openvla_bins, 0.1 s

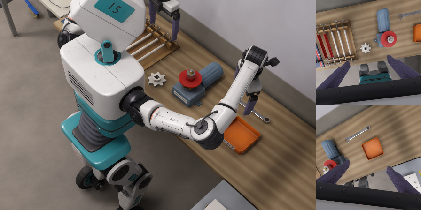R 321 -31 1503, 0 48 88, 18 86 -48, 128. L 23 -324 1668, -2 60 80, 66 61 -44, 128. Base. Camera 1495, 2 -60 -80

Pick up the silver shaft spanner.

134 141 126 134 134 144 255 128 128 128 128 128 128 255 128 128 128
